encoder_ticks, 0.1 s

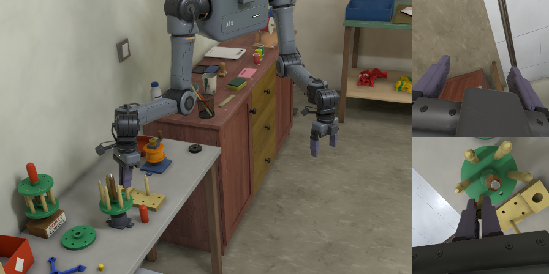R joints 6 9 72 97 -49 -99 -114, 232 -665 167, -1 -20 -98, -100 1 1, 11. L joints 10 -5 -23 84 -2 -95 25, 459 61 97, 0 0 -100, 0 -100 0, 94. Torso joints 548. Base. Camera 1514 -1219 1092, -71 50 -49, 60 79 -7
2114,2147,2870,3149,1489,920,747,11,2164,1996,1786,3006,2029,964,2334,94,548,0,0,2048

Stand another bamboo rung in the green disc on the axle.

2091,2146,2857,3137,1492,947,763,0,2163,1997,1786,3007,2028,963,2334,94,547,0,0,2048
